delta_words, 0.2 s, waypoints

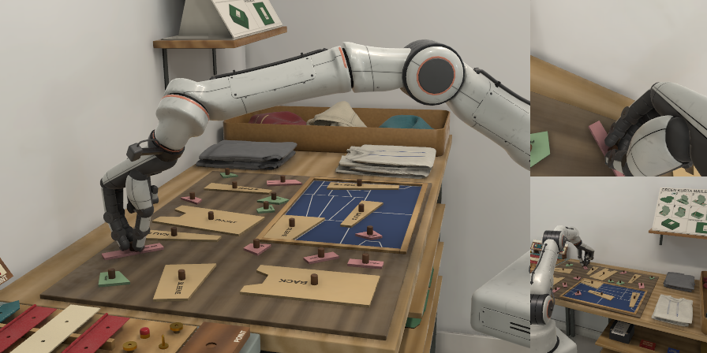R -261 467 1244, 0 100 0, -81 0 58, 2, tips 21 54 177, 34 77 178, 9 77 178, -14 57 92, -30 56 83. Base. Camera 503, -1 27 96, 100 3 0

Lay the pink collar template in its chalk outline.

R right 1 up 16 tipaway 0 close 2t500502499i500499500m500499499r500500497l501501497 B500501500
